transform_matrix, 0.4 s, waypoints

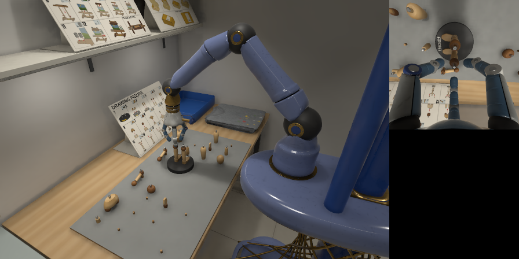R 557 -43 948, 1 0 -100, 51 86 1, 43, tips 0 -30 147, 26 15 147, -25 14 146. Base. Camera 111 728 1514, 36 -79 -50, -92 -40 -3
matrix: -0.861 0.508 0.010 0.557 0.508 0.861 0.002 -0.043 -0.007 0.007 -1.000 0.948; gripper: 0.043; thumb: 0.000 -0.030 0.147; index: 0.026 0.015 0.147; middle: -0.025 0.014 0.146
base: 0.000 0.000 0.000

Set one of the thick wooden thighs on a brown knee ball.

matrix: -0.589 0.808 0.003 0.509 0.808 0.589 -0.002 -0.084 -0.003 0.001 -1.000 0.975; gripper: 0.051; thumb: 0.000 -0.034 0.147; index: 0.029 0.017 0.147; middle: -0.029 0.017 0.146
